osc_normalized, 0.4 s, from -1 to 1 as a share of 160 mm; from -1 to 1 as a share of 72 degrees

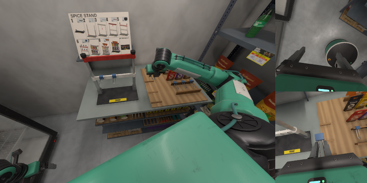R 534 -340 1087, 49 -15 -86, -29 -96 0, 19. L 343 438 823, 0 0 -100, 0 -100 0, 110. Base. Head -26 49. Camera 124 -34 1488, 59 -29 -75, -43 -90 0

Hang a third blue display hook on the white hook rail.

[0.253, 0.527, -0.020, -0.001, 0.003, -0.002, 1.00, 0.001, 0.002, -0.001, 0.000, 0.000, 0.000, -1.00, 0.000, 0.000, 0.000, 0.000, 0.000]
